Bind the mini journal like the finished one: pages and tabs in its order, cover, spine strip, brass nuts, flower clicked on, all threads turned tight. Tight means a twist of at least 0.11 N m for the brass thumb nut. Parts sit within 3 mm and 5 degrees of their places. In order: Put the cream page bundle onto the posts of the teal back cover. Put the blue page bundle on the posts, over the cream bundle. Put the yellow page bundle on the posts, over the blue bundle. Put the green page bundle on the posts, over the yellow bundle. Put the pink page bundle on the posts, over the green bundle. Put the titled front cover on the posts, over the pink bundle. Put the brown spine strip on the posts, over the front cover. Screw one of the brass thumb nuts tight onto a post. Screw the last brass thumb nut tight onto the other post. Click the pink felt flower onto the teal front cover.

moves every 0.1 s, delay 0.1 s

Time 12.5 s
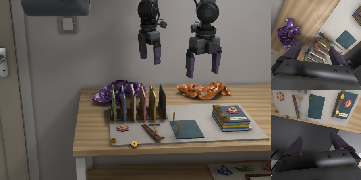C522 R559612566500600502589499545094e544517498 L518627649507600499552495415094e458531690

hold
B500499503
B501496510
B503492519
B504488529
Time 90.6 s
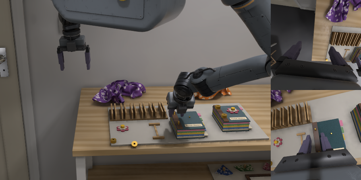C522 R541661592494579561600500510034e604578503 L442627622505600505600495499094e375531593

R500486500
R500493501
hold
hold
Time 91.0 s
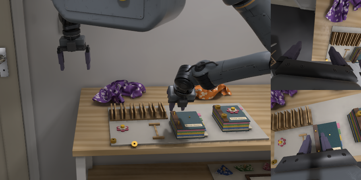C522 R542656592494579561600500510034e606576503 L442627622505600505600495499094e375531593

R501494488501500500500
R502488475
R504485468501500500500
R503484470502500500500
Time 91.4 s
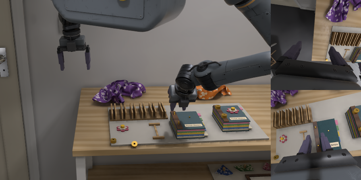C522 R542653585494579561600500510034e609575499 L442627622505600505600495499094e375531593

R503487475
R502490481
R501494490
hold
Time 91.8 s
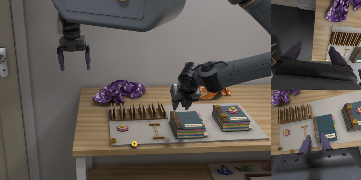C522 R543647575494578563600500510034e614571491 L442627622505600505600495499094e375531593

hold
hold
hold
B500495500
B501485500
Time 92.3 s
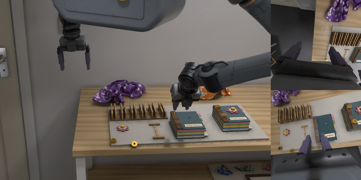C522 R543647575494578563600500510034e614571491 L442627622505600505600495499094e375531593

B503475500
B504465500
B504456500
B504449500
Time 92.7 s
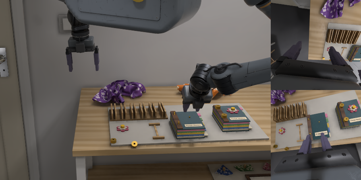C522 R554647571494578563600500510034e623571487 L453627617505600505600495499094e385531589

B505443500
B506438500
B506435500
B506434500
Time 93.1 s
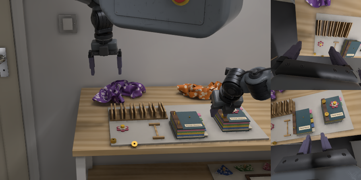C522 R579647560494578563600500510034e646571477 L478627607505600505600495499094e407531579

B506435500
B506437500
B505440500
B505445500
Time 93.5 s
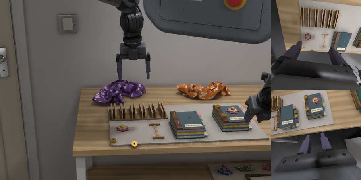C522 R605647549494578563600500510034e673571466 L504627595505600505600495499094e434531568

B504452500
B504460500
B503469500
B502479500
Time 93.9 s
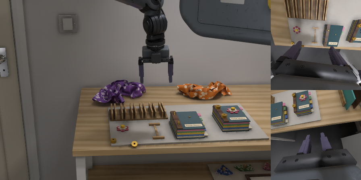C522 R624647541494578563600500510034e693571457 L523627587505600505600495499094e454531559

B501489500
hold
hold
hold
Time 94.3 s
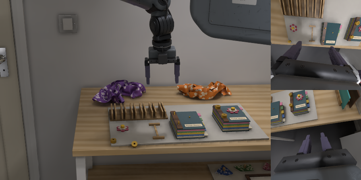C522 R628647539494578563600500510034e699571455 L527627586505600505600495499094e460531557

hold
hold
R486503508501498501466 L487511494499488500460
R471505517503495502500 L474522487498475499460
R458507523506492503500 L467527484498465499460
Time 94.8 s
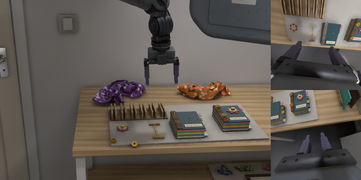C522 R626648541493577563599500511034e697572457 L525629585505600505600495506094e459530556

R453508527508489504500 L467528484498457499500
R450509529509487505500 L468527484497454499500
R449508530510486505500 L469526485497454500460
R449508529511486505500 L471525486498454500468
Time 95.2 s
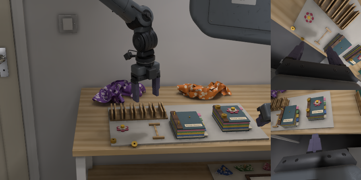C522 R606651553478569569596503527000e687579468 L510642578504600503578495563070e455524552

R449509528512486505500 L472525485498453500500
R449509528512486505500 L471525485498453500500
R450509527511488504500 L471527485498454500500
R455509525510490503500 L470528485498457500500
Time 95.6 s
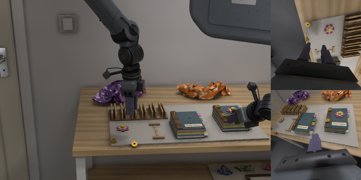C522 R583655566459554573588503547000e672585480 L497653572502600502517498598038e454524551

R461509521508492503500 L471528485499461501500
R471508517505495502500 L476525488499471501500
R479506512503497501500 L482520490499482500500
R488503506 L490510495500491500500
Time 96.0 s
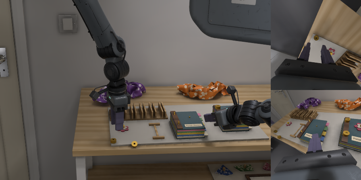C522 R566659576448543574582500557000e654587488 L485665566500600500461500592038e454528549

hold
hold
hold
L501509501
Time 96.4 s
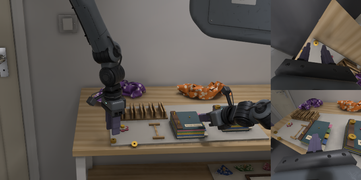C522 R563660578447542574581500558000e651587489 L482668565500600500454500589038e454529549

L501518501
L502520500
L500517500
L500513500
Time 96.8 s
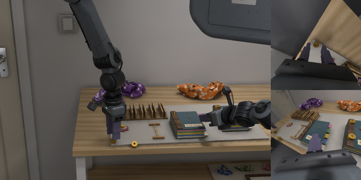C522 R563660578447543574581500558000e651587489 L483674565500600500454500589038e455535548

L500509500
L500505500
hold
hold
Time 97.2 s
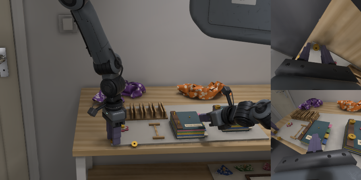C522 R563660578447543574581500558000e651587489 L483678565500600500454500589038e456539547

L500500500500500500462
hold
hold
hold
hold
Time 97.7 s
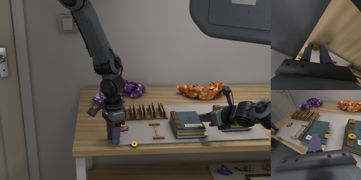C522 R563660578447543574581500558000e651587489 L482678565500600500454500589023e456539547

hold
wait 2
L500485500
L502469500
L508457503
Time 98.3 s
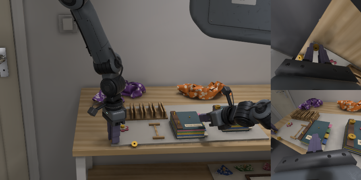C522 R564660578447543574581500558000e651587489 L483676565500600500454500589021e456537548

L520455506500498500500
L538467511500488500500
L553484513499476500500
L561494514500464500500
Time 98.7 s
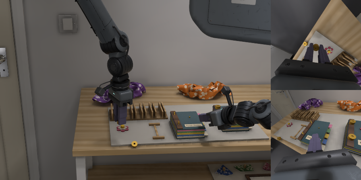C522 R563659578447542574581500558000e651587489 L491658568500600500448500585021e454525550

L560499516500457501500
L560502516500454500500e523548510
L559504515500454500500e529547512
L555506514500459500500
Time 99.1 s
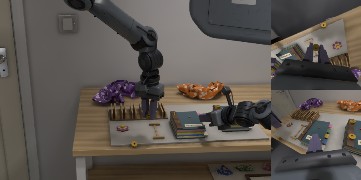C522 R563660578447543574581500558000e651588489 L518657573500600500408500540021e461543553

L550508513500465500500
L540509510500476500500
L529508507500486500500
L514505503500493500500
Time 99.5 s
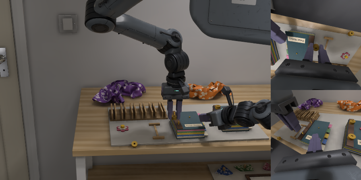C522 R564660578447543574581500558000e651587489 L540660578500600500401500489021e476561556

L504501501
hold
hold
hold
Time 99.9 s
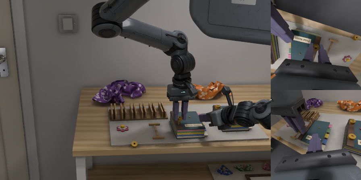C522 R563660578447543574581500558000e651587489 L544661579500600500401500483021e479564557

hold
L499501500
hold
L499500500
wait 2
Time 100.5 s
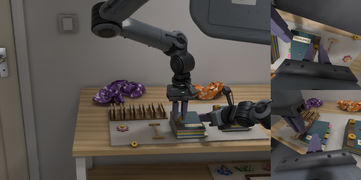C522 R563660578447543574581500558000e651587489 L543662579500600500401500483021e479564557

hold
R500502500 L500501500
R500504500 L500503500
R500505500 L500505500
R501505500 L500505500
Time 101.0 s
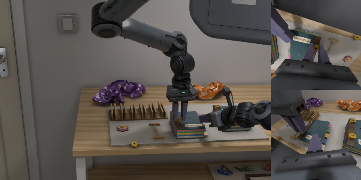C522 R563661578447543574581500558000e650588489 L543662579500600500401500483021e479564557

R501505500 L500505500
R500506500 L500505500
R500498500 L499500500
hold
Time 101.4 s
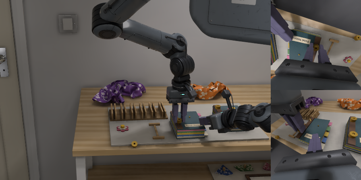C522 R564663578447543574581500558000e648588489 L543664580500600500401500483020e479565556

hold
hold
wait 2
R499500500 L500496500
L500492500
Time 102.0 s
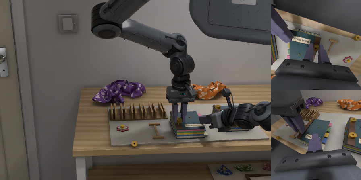C522 R564662578447543574581500558000e649588489 L543663579500600500401500483020e479564556

hold
L500498500
hold
hold
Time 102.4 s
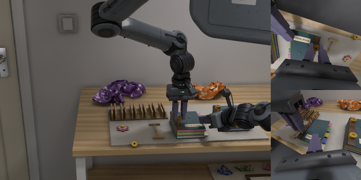C522 R563662578447543574581500558000e649588489 L543661579500600500401500483020e478564557

hold
hold
L501500500
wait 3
R500501500 L500501500
R500502501500500501500 L500503501
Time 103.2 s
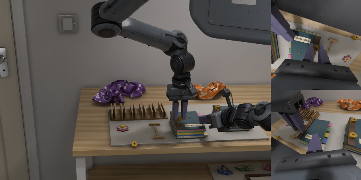C522 R563662578447543574581500558000e649588489 L543661579500600500401500483020e479564557

R500503501 L500505501
R500504500 L500506500
R500504500 L500506499
R500504500 L500505500
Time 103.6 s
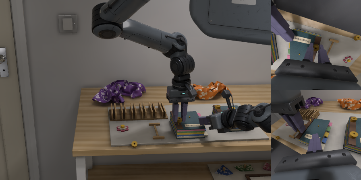C522 R563663578447542574581500558000e648588489 L543663580500600500401500483020e479564557

R500503500 L501504500
R500503500 L501503500
hold
hold
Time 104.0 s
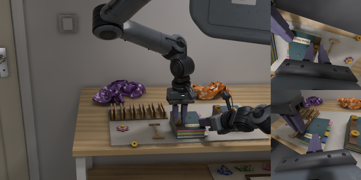C522 R563664578447542574581500558000e647588489 L543665580500600500401500483020e480565556

hold
R500501500
R500503500
R500504500
R500505500 L500500500
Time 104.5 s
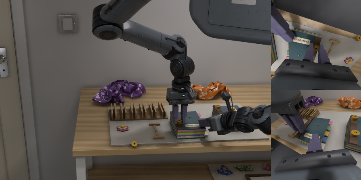C522 R563665578447542574581500558000e646589489 L543665580500600500401500483020e480565556

hold
hold
L500500500500504500500
R502505499 L501500499500524500500
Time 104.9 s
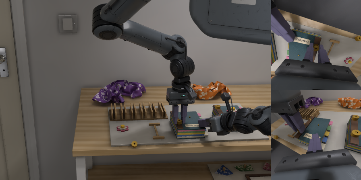C522 R563665579447541574581501558000e645589489 L543665580500600500401500483020e480565556

L501500499500546500500
R501505498 L501500499500556500500
L501500499500558499500
L501500499500558499500
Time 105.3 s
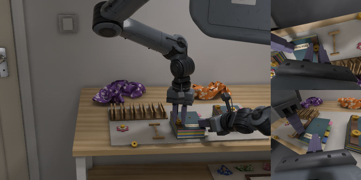C522 R563665579447541574581501558000e645589489 L543665580500600500408500540020e480563558

L501500498500559500500
L501500498499559500500e502491510
L500500498499558500500
L500500498500558500500
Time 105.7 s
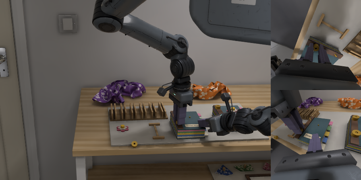C522 R563665579447541574581500558000e645589489 L544665580500600500474500597020e480560562

L500500498500559499500
L500500498499558500500
L500500498499558500500
L499500498500559500500
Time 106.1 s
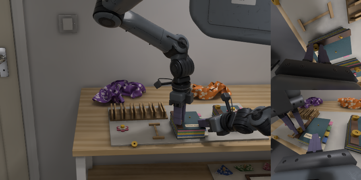C522 R563665579447541574581500558000e645589489 L544665579500600500558500582020e481557565

L499500498500558500500e503491508
L499500498499558500500
L499500499499559500500
L499500499500559500500
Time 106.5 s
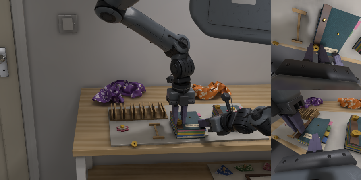C522 R563665579447541574581500558000e644589489 L543665579500600500600500507020e483554568

R502506498 L499500499500558500500
L499500499499558500500
L499500499499559500500
L499500500500558500500
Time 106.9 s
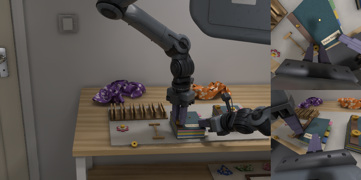C522 R563665579447541574581500558000e644589489 L543665579500600500568500427020e484551570

L499500500500558500500
L499500500500559500500e505491508
L500500500500555500511
L500500500499534500500
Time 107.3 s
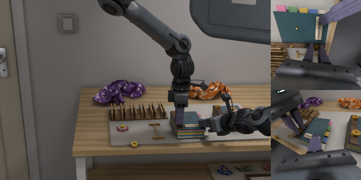C522 R563665579447541574581500558000e644589489 L543665579500600500485500401020e486548573

hold
hold
hold
L500500499500500500500
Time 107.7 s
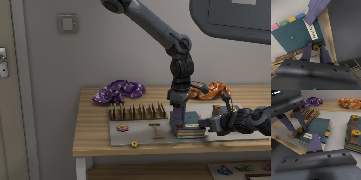C522 R563665579447541574581501558000e644589489 L543665580500600500457499410031e487547574

hold
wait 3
L500500500500475500500
L500500500500451500500
L500500499500443500500
